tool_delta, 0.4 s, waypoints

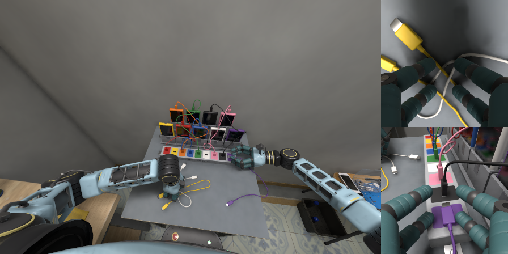R 214 564 312, -91 34 25, 27 1 96, 25, tips 19 -21 131, 19 21 131, -19 21 131, -19 -21 131. L -68 604 170, 0 100 0, 32 0 95, 20, tips 19 18 131, 19 -18 131, -19 -18 131, -19 18 131. Base. Camera 624, 0 75 67, 100 0 0

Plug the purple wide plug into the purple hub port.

R500498499502500499501t500500500i500500500m500500500r500500500 L500500501501500500499t500500500m500500501r500500500 B500500500
